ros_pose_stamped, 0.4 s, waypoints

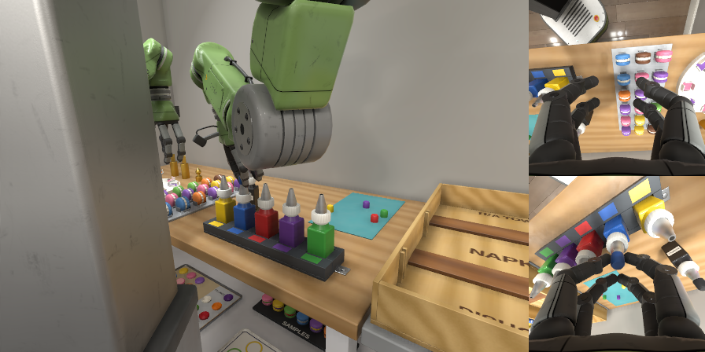R 328 -141 1007, 13 -24 -96, 89 45 1, 14, tips 18 -14 145, 18 17 146, -18 7 147, -18 -7 147. L 435 101 1046, 0 0 -100, 66 75 0, 52, tips 19 34 146, 18 -34 146, -18 -34 146, -18 34 146. Base. Camera -285 -227 1170, 96 8 -25, 7 -100 -4
right_pose: {position: {x: 0.3278, y: -0.1408, z: 1.0074}, orientation: {x: 0.518, y: 0.844, z: -0.068, w: 0.119}}
right_gripper: {position: 0.0144}
right_thumb: {thumb_x: 0.0179, thumb_y: -0.0139, thumb_z: 0.1448}
right_index: {index_x: 0.0184, index_y: 0.0165, index_z: 0.1460}
right_middle: {middle_x: -0.0184, middle_y: 0.0068, middle_z: 0.1471}
right_ring: {ring_x: -0.0184, ring_y: -0.0066, ring_z: 0.1474}
left_pose: {position: {x: 0.4355, y: 0.1013, z: 1.0457}, orientation: {x: 0.355, y: 0.935, z: -0.002, w: 0.001}}
left_gripper: {position: 0.0523}
left_thumb: {thumb_x: 0.0186, thumb_y: 0.0344, thumb_z: 0.1463}
left_index: {index_x: 0.0184, index_y: -0.0339, index_z: 0.1465}
left_middle: {middle_x: -0.0184, middle_y: -0.0344, middle_z: 0.1465}
left_ring: {ring_x: -0.0184, ring_y: 0.0343, ring_z: 0.1465}
base: {forward: 0.0000, left: 0.0000, turn_left: 0.000}

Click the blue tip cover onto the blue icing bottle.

right_pose: {position: {x: 0.3282, y: -0.1418, z: 1.0193}, orientation: {x: 0.518, y: 0.844, z: -0.068, w: 0.118}}
right_gripper: {position: 0.0343}
right_thumb: {thumb_x: 0.0179, thumb_y: -0.0285, thumb_z: 0.1459}
right_index: {index_x: 0.0184, index_y: 0.0288, index_z: 0.1460}
right_middle: {middle_x: -0.0184, middle_y: 0.0225, middle_z: 0.1468}
right_ring: {ring_x: -0.0184, ring_y: -0.0223, ring_z: 0.1470}
left_pose: {position: {x: 0.4357, y: 0.1010, z: 1.0454}, orientation: {x: 0.355, y: 0.935, z: -0.001, w: 0.000}}
left_gripper: {position: 0.0534}
left_thumb: {thumb_x: 0.0186, thumb_y: 0.0351, thumb_z: 0.1463}
left_index: {index_x: 0.0184, index_y: -0.0343, index_z: 0.1465}
left_middle: {middle_x: -0.0184, middle_y: -0.0347, middle_z: 0.1465}
left_ring: {ring_x: -0.0184, ring_y: 0.0354, ring_z: 0.1465}
